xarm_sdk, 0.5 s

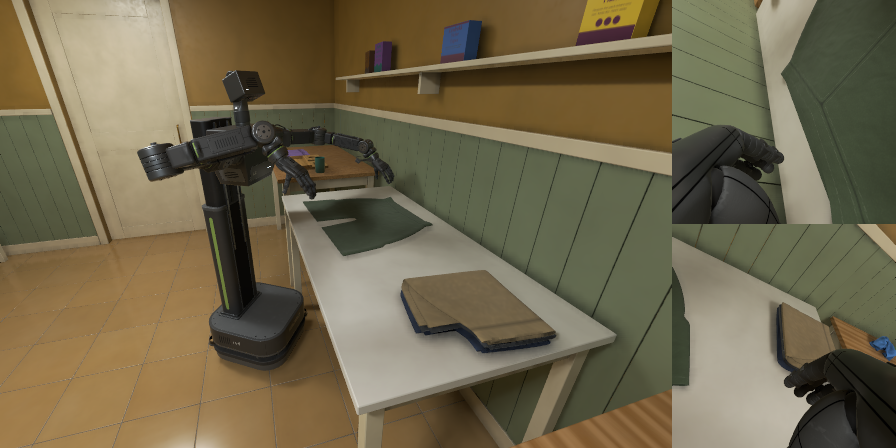R 452 -332 276, -2 5 -100, 100 0 -2, 81, tips 13 -10 103, 18 89 104, 3 90 105, -11 90 102, -24 88 86. L 597 422 125, 21 27 -94, -79 62 0, 81, tips 13 10 103, 18 -89 104, 3 -90 105, -11 -90 102, -24 -88 86. Base. Camera 845 -1162 575, -28 87 -41, 95 31 -1
right.set_servo_cartesian([452.4, -332.0, 276.3, -179.1, -2.8, 90.0])
right.set_gripper_position(850)
right.move_thumb(12.5, -10.4, 103.3)
right.move_index(17.7, 89.0, 104.3)
right.move_middle(3.3, 89.6, 105.3)
right.move_ring(-10.6, 89.9, 102.2)
right.move_little(-23.7, 87.8, 85.8)
left.set_servo_cartesian([597.3, 422.0, 124.8, 180.0, 19.9, -128.0])
left.set_gripper_position(850)
left.move_thumb(12.7, 10.4, 103.3)
left.move_index(17.7, -89.0, 104.3)
left.move_middle(3.3, -89.5, 105.2)
left.move_ring(-10.5, -90.1, 102.1)
left.move_little(-23.7, -87.9, 85.7)
base.move(0.0, 0.0, 0.0)

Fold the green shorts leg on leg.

right.set_servo_cartesian([446.5, -153.8, 275.9, -155.0, -36.0, 76.3])
left.set_servo_cartesian([597.5, 422.2, 124.5, 180.0, 19.9, -128.0])
left.move_thumb(12.7, 10.3, 103.3)
base.move(0.1, 0.1, 0.0)
